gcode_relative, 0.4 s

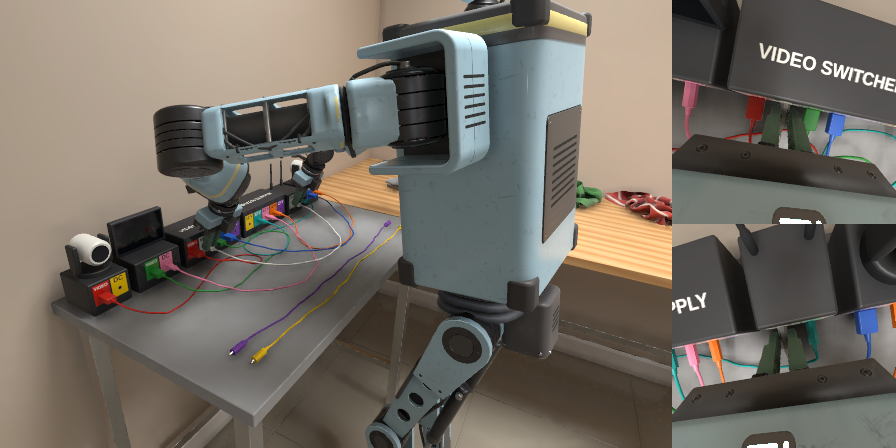R 621 -134 851, 41 8 -91, 18 -98 0, 11. L 553 253 851, 42 7 -90, 18 -98 1, 11. Base. Camera -283 781 1320, 57 -72 -39, -77 -64 4

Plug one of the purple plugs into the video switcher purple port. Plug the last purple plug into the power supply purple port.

T1 G91 G1 X0.0 Y0.0 Z-0.5 A0.0 B0.0 C0.0 S26.4
T2 G91 G1 X0.4 Y-0.2 Z0.1 A0.0 B0.0 C0.0 S26.4
